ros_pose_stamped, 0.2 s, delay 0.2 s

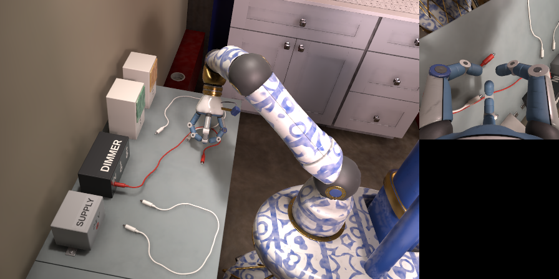R 374 -239 51, 6 57 -82, 91 31 28, 27, tips 0 -21 133, 18 10 133, -19 11 132. Base. Camera 450 620 904, -7 -71 -70, -99 0 11
pose: {position: {x: 0.3742, y: -0.2385, z: 0.0508}, orientation: {x: -0.524, y: -0.796, z: -0.268, w: 0.141}}
gripper: {position: 0.0266}
thumb: {thumb_x: 0.0000, thumb_y: -0.0211, thumb_z: 0.1325}
index: {index_x: 0.0180, index_y: 0.0104, index_z: 0.1326}
middle: {middle_x: -0.0190, middle_y: 0.0110, middle_z: 0.1325}
base: {forward: 0.0000, left: 0.0000, turn_left: 0.000}

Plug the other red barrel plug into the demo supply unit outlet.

pose: {position: {x: 0.3757, y: -0.2174, z: 0.0168}, orientation: {x: -0.525, y: -0.795, z: -0.268, w: 0.140}}
gripper: {position: 0.0268}
index: {index_x: 0.0183, index_y: 0.0106, index_z: 0.1324}
middle: {middle_x: -0.0195, middle_y: 0.0106, middle_z: 0.1326}
